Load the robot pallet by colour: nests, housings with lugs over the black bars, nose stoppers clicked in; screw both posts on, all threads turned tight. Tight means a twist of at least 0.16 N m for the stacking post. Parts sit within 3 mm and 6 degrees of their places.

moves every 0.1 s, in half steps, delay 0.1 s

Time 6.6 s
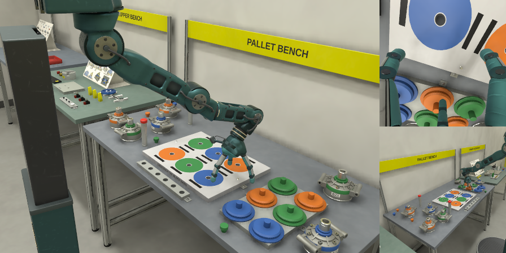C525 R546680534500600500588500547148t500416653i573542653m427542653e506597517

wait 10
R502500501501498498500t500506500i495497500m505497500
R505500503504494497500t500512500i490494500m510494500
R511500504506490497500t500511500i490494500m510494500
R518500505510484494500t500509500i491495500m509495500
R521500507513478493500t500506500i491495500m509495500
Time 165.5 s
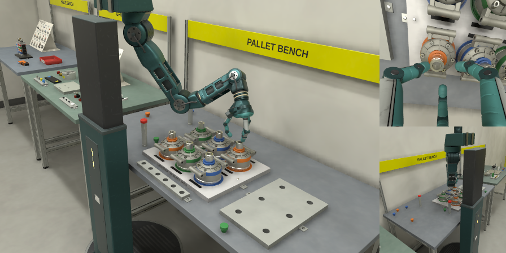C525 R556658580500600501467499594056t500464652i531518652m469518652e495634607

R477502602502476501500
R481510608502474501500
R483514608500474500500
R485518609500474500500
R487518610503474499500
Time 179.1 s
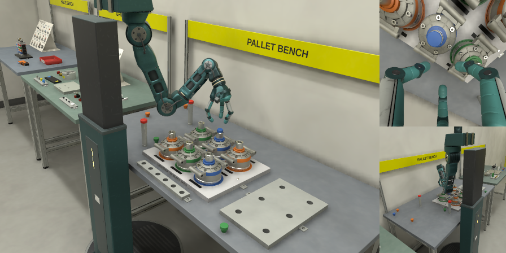C525 R539656616501600499428501569055t500464653i531518652m469518652e478643619

R493518606502466501500
R492518604502466501500
R490520604502466501500
R487518605501464498500
R484518606501464498500
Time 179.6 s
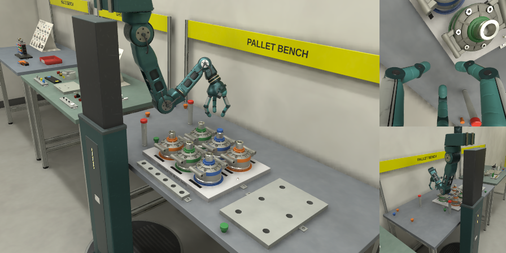C525 R537661644500600499409501542055t500464653i531518652m469518652e474643627

R482518605502466501500
R482518602502466501500
R479518603502466501500
R477518602502466501500
R475518603502466501500
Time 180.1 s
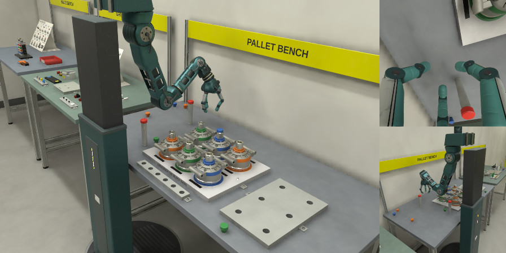C525 R532666673500600499401500511055t500464653i531518652m469518652e473642636

R473518602502464501500
R471518601502464501500
R469518600503466499500
R467518600503466499500
R463518599502466501500
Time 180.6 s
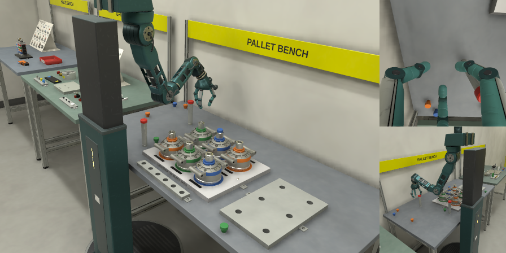C525 R523672703500600499403500475055t500464653i531518652m469518652e472638648

R463518599502466501500
R462518596503466499500
R461518595503466499500
R456520595502466501500
R457520593502466501500
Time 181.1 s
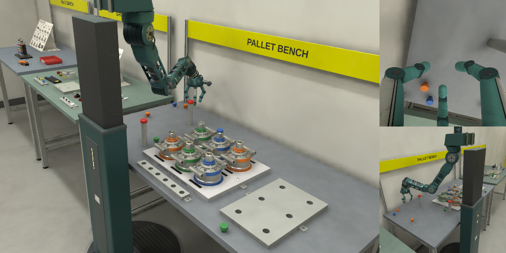C525 R512677730500600499416499445055t500464653i531518652m469518652e471631661

R459520585502470501500
R463518573503474499500
R469518559503478499500
R477516545502484501500
R487512527502490501500
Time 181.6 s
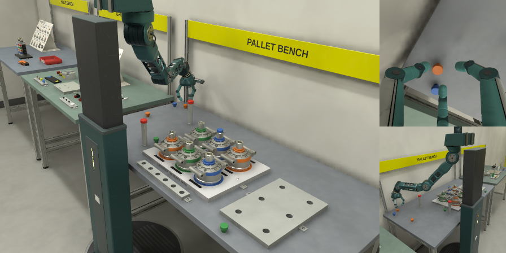C525 R502682748499600499431499427055t500464653i531518652m469518652e470622673

R494510515
R497506505501498498500
hold
hold
hold
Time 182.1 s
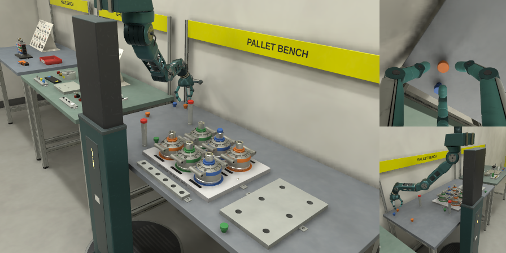C525 R501684750500600500433500426055t500464653i531518652m469518652e469621675

R501506498t500504499i498499500m502499500
R501512498t500506499i496498500m504498500
R501520498t500505500
R500524500t500504500i496498500m503498500
R500522500t500504500i496498500m503498500
R500518500t500505500i496498500m503498500
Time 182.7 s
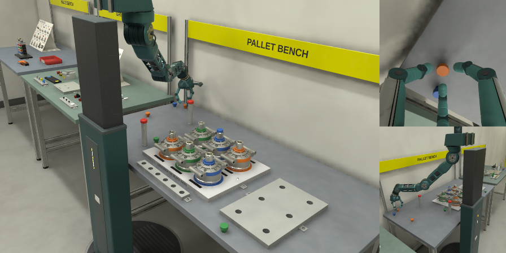C525 R501688750500600500433500426046t500470652i527516652m472516652e469620675

R500514500t500504500i496498500m503498500
R500508500t500504500i496498500m503498500
Rt500504500i496498500m503498500
R500502500t500504500i496498500m503498500
Rt500504500i496498500m503498500
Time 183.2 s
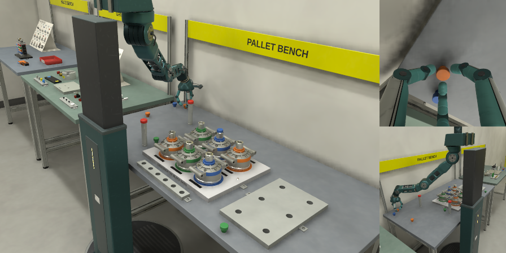C525 R501691750500600500433500426033t500477652i521512652m477513652e470619676

Rt500504500i496498500m503498500
Rt500504500i496498500m503498500
Rt500504500i496497500m503498500
Rt500499500i499500500m499500500
Rt500504498i494497497m505497498
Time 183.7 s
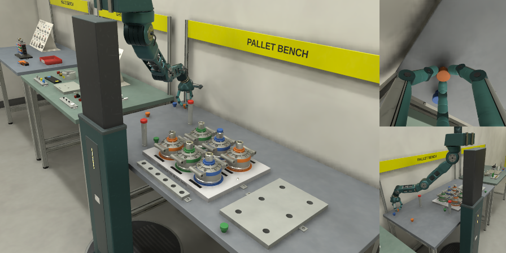C525 R501691750500600500433500426025t500481653i518510653m480512652e470619676

Rt500508496i489494494m510494495
Rt500511495i486492492m514492493
hold
hold
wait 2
R500490500
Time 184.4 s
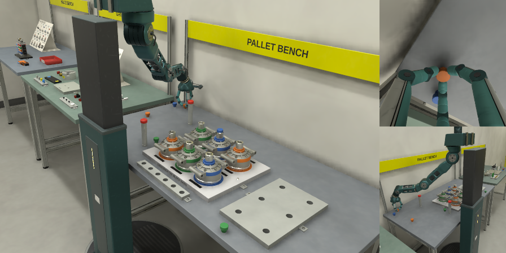C525 R501691750500600500433500426022t500482652i516509652m481511651e470619676

R500478500
R500460500
R502444497
R506434485499504502500
R509434471499508502500
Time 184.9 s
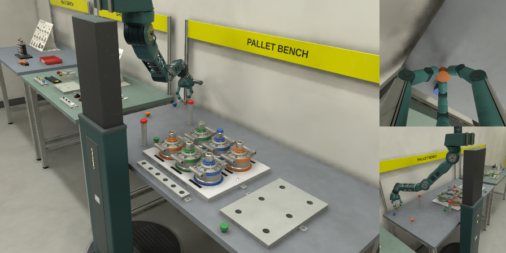C525 R502683750500600500433500426022t500482652i516509652m481511651e469621674

R519438446500514500500
R526446425500520500500
R530458409497526501500
R531466400497528501500
R532474399497528501500
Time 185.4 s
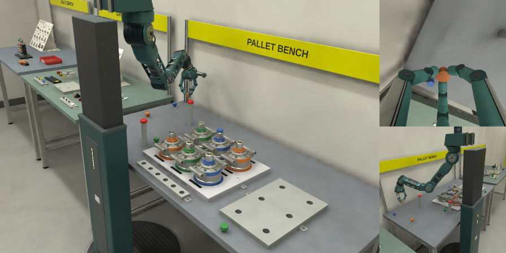C525 R507667734500600501423500437022t500482652i516509652m481511651e470629664

R534482398497530501500
R534486398497530501500
R534488395497530501500
R534490395498530499500
R535492396498530499500
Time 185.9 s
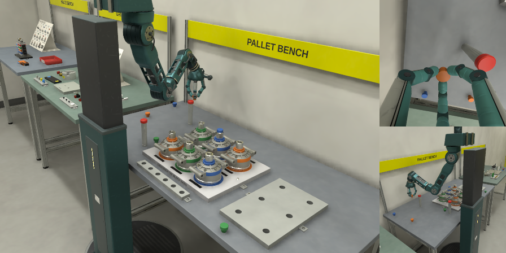C525 R515662706499600501409500460022t500482652i516509652m481511651e471637650

R535492396497530501500
R533492397497528501500
R533492397497528501500
R533490397497530501500
R534490398498530499500
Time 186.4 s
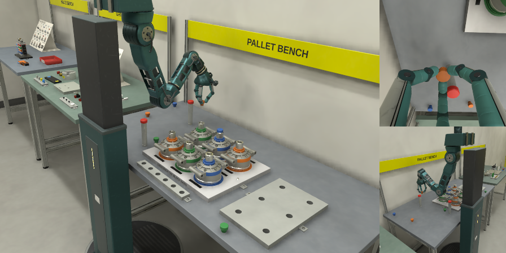C525 R524659678499600501401499486022t500482652i516509652m481511651e471642638

R533492397498528499500
R533490397498528499500
R533490397497528501500
R534490398497528501500
R534490398498530499500
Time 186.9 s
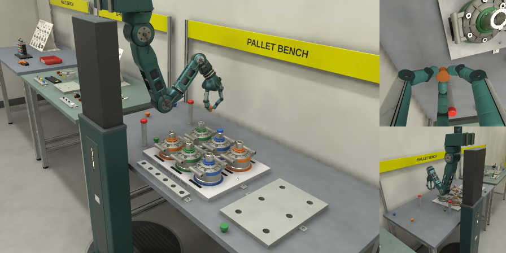C525 R534656647499600500401499516022t500482652i516509652m481511651e475643627

R532490399498530499500
R532490399498528499500
R533490397498528499500
R533490397498530499500
R533490397497528501500
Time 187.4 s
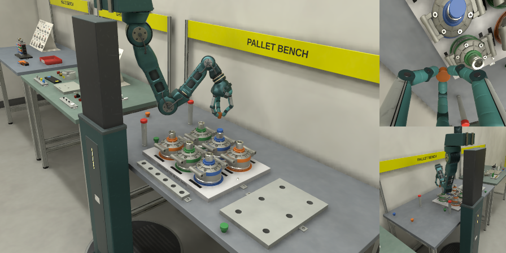C525 R543653619500600501409499542022t500482652i516509652m481511651e481641619

R534490398497528501500
R533490397498530499500
R532490399498530499500
R531494400498528499500
R531498403498526499500
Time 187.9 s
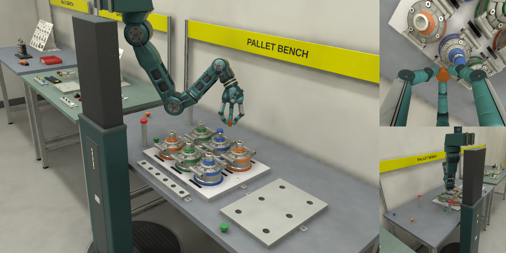C525 R551651594499600500423499563022t500482652i516509652m481511651e489638611

R527502414498524499500i488493494m512492494
R523508430498520499500
R516518451498514499500
R509524471498508499500
R502524488m512492494
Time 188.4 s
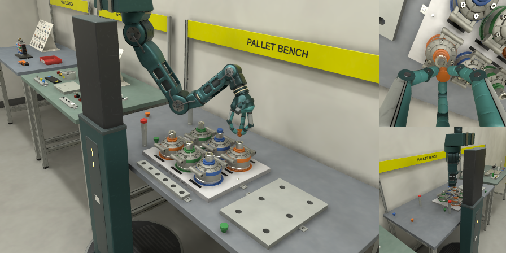C525 R558653573499600500437499577022t500482652i516509652m481511651e495633602

R499518497m512492494
R499510502m512492494
Rm512492494
Rm512492494
Rm512492494
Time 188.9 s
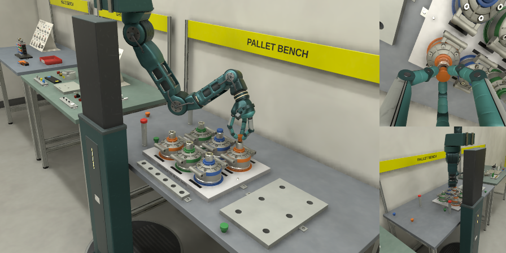C525 R558657571499600500438500578022t500482652i516509652m481511651e494634602

R500500500t500512494i484491492m515490492
R499502502t500521489i474485483m525484484
R499506502t500526484i468482476m531481477
R499508502m531480477
R499508502m531481477
R500510500t500520489i474485482m525484483
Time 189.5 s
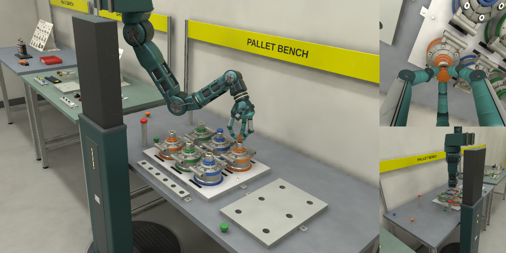C525 R558658571499600500438500578021t500484651i516509652m482511651e493634602

R500510500t500517491i477487485m522486486
R500512500m523486486
R499512502m523485486
R499512502m523485486
R500512500m523486486
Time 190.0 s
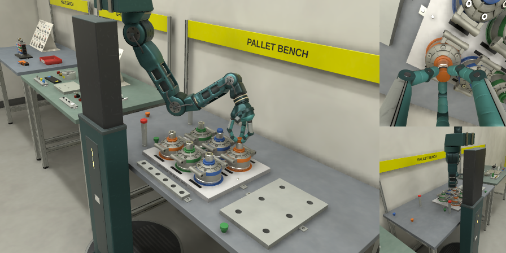C525 R558661572499600500438500578021t500483651i516509652m481511651e492635603

R500512500
R500516500t500520489i474485482m526484483
R500520500t500522487i471484479m529482480
R500524500t500525485i468482476m531481477
R500528500m531482478
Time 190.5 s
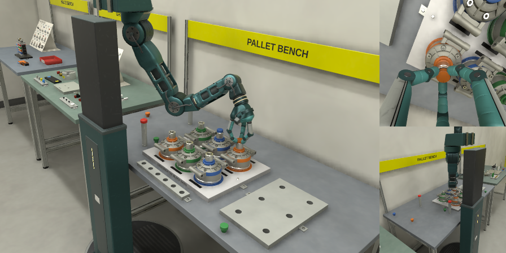C525 R558662571501600499438501578021t500484651i516509651m482511651e492635603

R499532502
R499536502
R499540502
R505504498500500500500
hold
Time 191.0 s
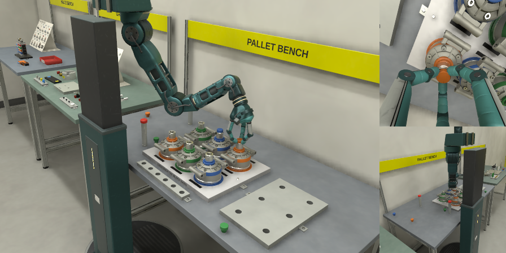C525 R558663571502600499438502578020t500484651i516509650m482511650e491636603

hold
hold
hold
hold
R503504499501500503500t500515492i479488488m520488489
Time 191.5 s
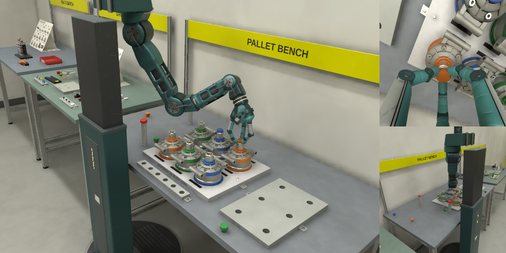C525 R558662571502600499438502578021t500484651i516509651m482511650e491636603

R502502501t500503499i496498499m504498499
Rt500499500i501500500m499500500
R502502501t500499500
R503500499t500498499i501501499m499501499
R502494501t500498500i501501500m498501500
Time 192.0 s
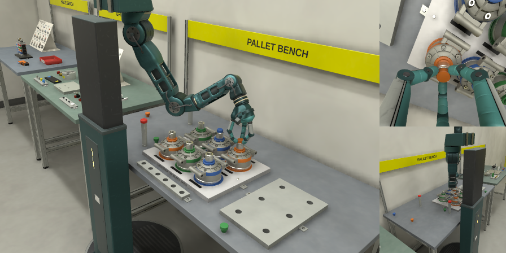C525 R559662571501600499438501578026t500481651i518510651m480512651e492635603

R499476506500498500500t500490500i507504500m493504500
R494458515500496500500t500485501i514508500m487507501
R487462536500490500500t500486501i512507501m490506501
R478476559500482500500m495503501
R470490582500474500500
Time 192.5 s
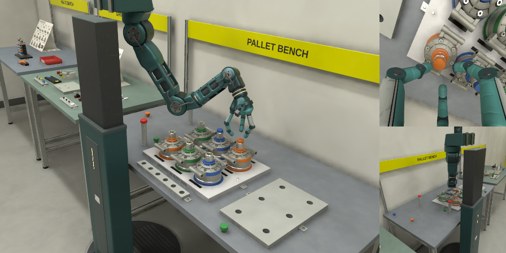C525 R556654579501600499432501573054t500466652i531518652m469518652e492636605

R469498597499470502500t500498500
R467504603501470503500
R469508604502470501500
R472514603502468501500
R474516604502468501500
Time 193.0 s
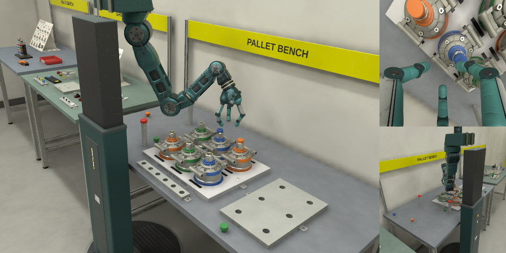C525 R548656606501600499414502551056t500464652i531518652m469518652e482641616

R474516607502470501500
R475516605502470501500
R477516606502468501500
R477516606502468501500
R475516605502470501500
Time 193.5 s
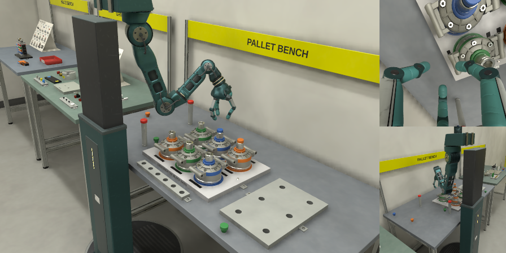C525 R541659632501600499403501526056t500464652i531518652m469518652e475643622

R475516605502470501500
R475518605502470501500
R475518605502470501500
R475516605502468501500
R474516604502468501500
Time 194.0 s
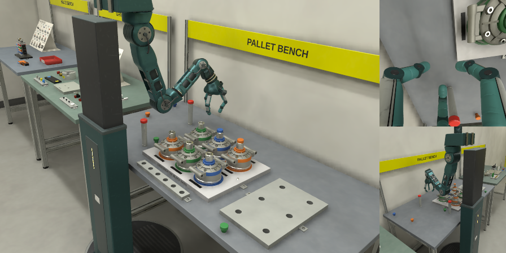C525 R535664661500600499400500498056t500464652i531518652m469518652e472643630

R471516605502470501500
R469516604502470501500
R469514604503468499500
R466516602503468499500
R464516601502470501500
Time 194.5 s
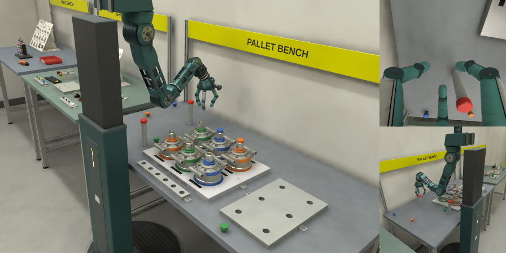C525 R526668690500600499405500468056t500464652i532518652m469518652e471641639

R459516601502470501500
R458516600502470501500
R455516596502468501500
R452514594502468501500
R447514594503470499500
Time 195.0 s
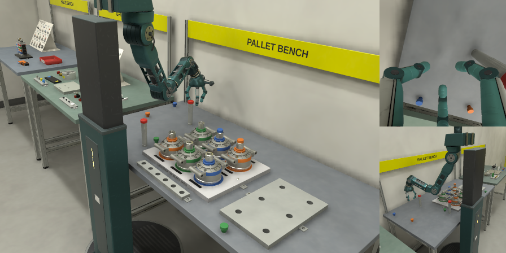C525 R513673719499600499420499440056t500464652i532518652m469518652e470636654

R444516592503470499500
R440518590502470501500
R438518587502470501500
R435516583502470501500
R437516575503474499500
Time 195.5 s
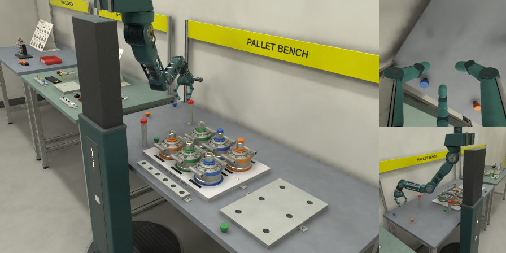C525 R499678741499600499438499421056t500464652i532518652m469518652e468630665

R442516566503476499500
R451516551502480501500
R462514536502486501500
R476512523502492501500
R488510514502496501500
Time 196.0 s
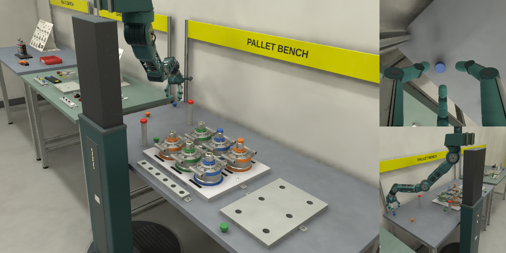C525 R485682756499600499454499411056t500464652i532518652m469518652e463620677

R497506505
hold
hold
hold
R501506498t500504500i496498500m504498500
R501514498
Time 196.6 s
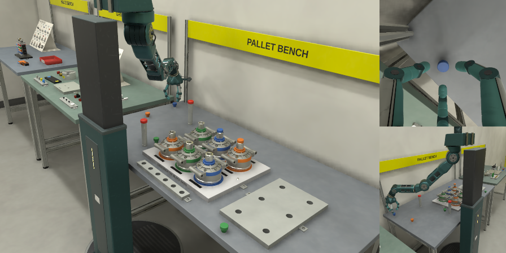C525 R484683757499600500455500411056t500464652i531518652m469518652e463620677

R501522498t500504500i496498500
R502524501t500504500i496498500m503498500
R502524501t500504500i496498500m503498500
R500520500t500504500i496498500m503498500
R500514500t500504500i496498500m503498500
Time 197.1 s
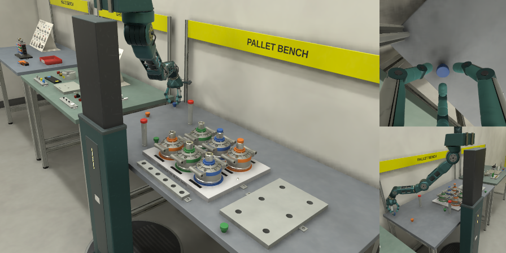C525 R484689757499600500455499411043t500471652i526515652m474515652e463619678

R500508500t500504500i496498500m503498500
Rt500504500i496498500m503498500
Rt500504500i496498500m503498500
Rt500504500i496498500m503498500
Rt500504500i496498500m503498500
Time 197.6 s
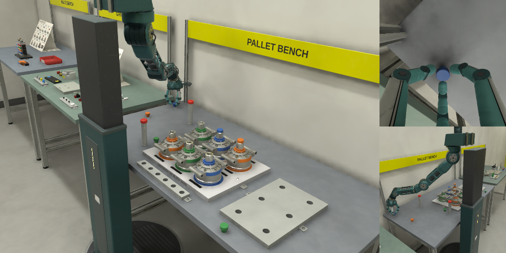C525 R484691757499600500455500411031t500477652i520512652m479512652e463619678

Rt500504500i496498500m503498500
Rt500504500i496498500m503498500
Rt500499500i499500500m499500500
Rt500503499i494497497m505497498
Rt500507496i489494494m510494495
Rt500511495i486492492m514492493
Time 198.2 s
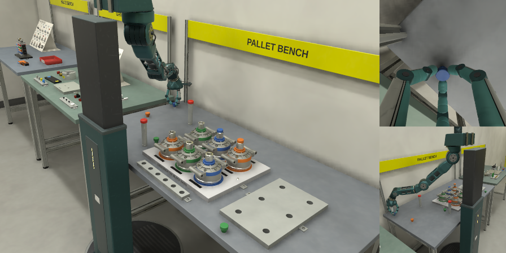C525 R484691757499600500455500411025t500480652i517510652m481511652e463619678

hold
Ri488493494m512493494
hold
hold
R500490500
R500478500
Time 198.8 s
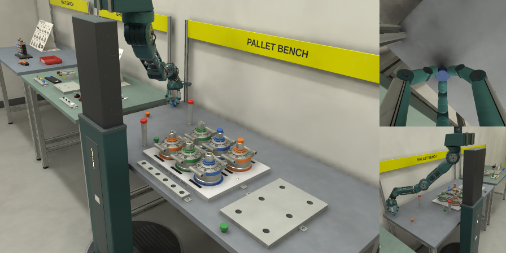C525 R484691757499600500455499411023t500481651i516509652m482511652e463619678

R500460500
R501444498
R507430488500502500500
R516426475500508500500
R532430456500516500500
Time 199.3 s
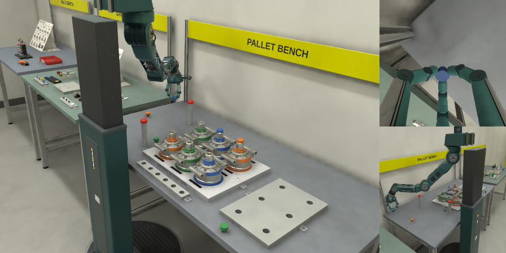C525 R485679756499600500454500411023t500481651i516509652m482511652e463621676

R542438437497522501500
R550450423497528501500
R554462416497532501500
R555472410497532501500
R555478407498532499500
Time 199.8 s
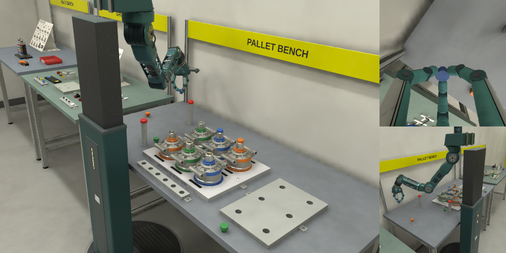C525 R496663739499600501436500423023t500481651i516509652m482511652e466629666

R551484405498534499500
R549490404497536501500
R549492404497534501500
R549492401497534501500
R545494399498536499500
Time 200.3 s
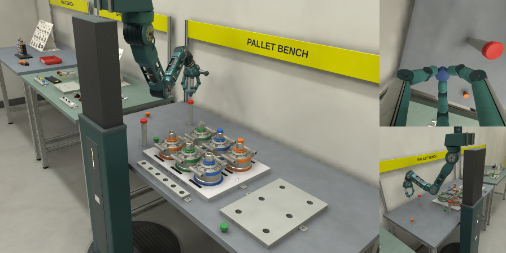C525 R511658711499600501414500449023t500481651i516509652m482511652e470637651

R542494400498536499500
R539494398497534501500m512492494
R537492397497534501500
R534492398498536499500m512492494
R533492397498536499500m512492494
